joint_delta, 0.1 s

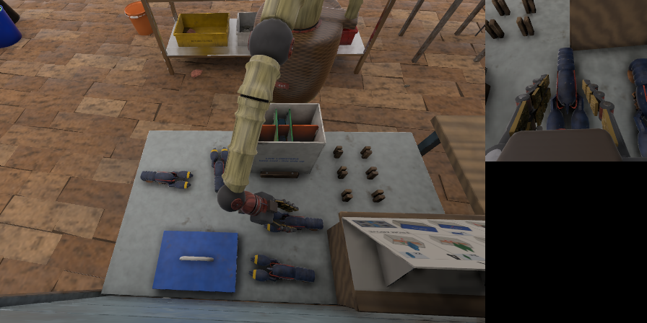R joints 1 70 40 24 47 70 -132, 719 174 29, -18 69 -70, 97 24 0, 60. Torso joints 352. Base. Camera 951 100 821, -44 -18 -88, -32 95 -4

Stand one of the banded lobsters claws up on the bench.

R483519501493513476499500 B500500500
